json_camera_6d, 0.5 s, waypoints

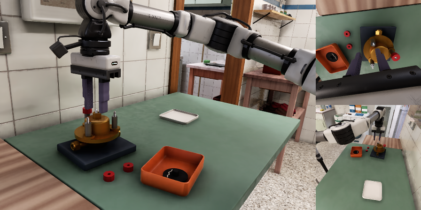R -147 2 588, -6 96 29, -86 -19 48, 36. Base. Camera 1183, 5 -96 -29
{"arm": {"position": [-0.147, 0.002, 0.588], "rotation": [-0.513, 0.219, -0.830, -0.857, -0.193, 0.478], "gripper": 0.036}, "base": [0.000, 0.000, 0.000]}

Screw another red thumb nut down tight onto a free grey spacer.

{"arm": {"position": [-0.108, 0.110, 0.540], "rotation": [-0.060, 0.276, -0.959, -0.997, -0.067, 0.043], "gripper": 0.036}, "base": [0.000, 0.000, 0.000]}
